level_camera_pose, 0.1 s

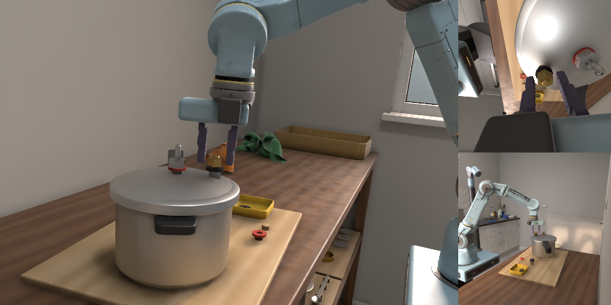R 6 142 629, -2 100 0, -100 -2 5, 32. Camera 335, 2 21 98, 100 -8 0
R502536407498600500400498505032

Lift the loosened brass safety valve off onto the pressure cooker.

R501536406499600500413498549032
